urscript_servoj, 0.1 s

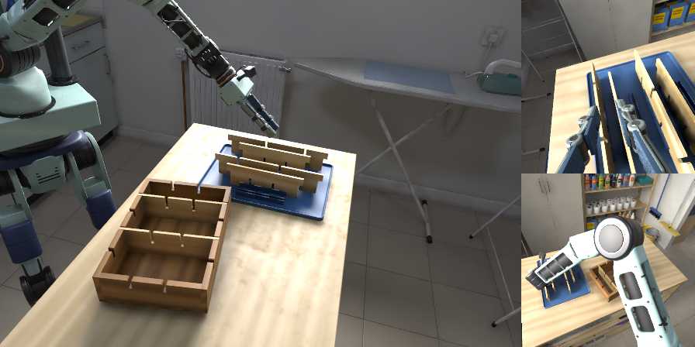R joints -33 48 40 105 67 -42 116, 411 549 139, 59 41 -70, 57 -82 -1, 28. Torso joints 432. Base. Camera 1133 -161 699, -59 56 -59, 65 76 7
servoj([-0.5787, 0.8291, 0.6967, 1.8403, 1.1677, -0.7407, 2.0305])
rq_move(203)
set_torso([0.432])
set_base([0.000, 0.000, 0.0000])

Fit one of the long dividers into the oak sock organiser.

servoj([-0.6301, 0.8865, 0.6888, 1.7765, 1.1665, -0.7694, 2.0328])
